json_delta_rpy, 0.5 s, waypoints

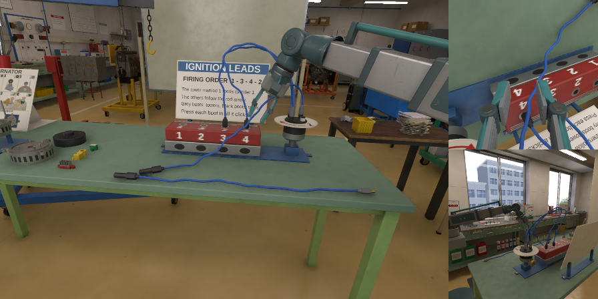R 568 -475 198, 39 -16 -91, 91 -6 41, 31. Base. Camera 612 287 389, 7 -92 -38, -100 -9 3

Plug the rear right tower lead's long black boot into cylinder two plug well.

{"arm": {"position": {"x": 140.8, "y": 6.4, "z": -34.7}, "rotation": {"roll": 28.4, "pitch": 2.4, "yaw": -23.1}}}
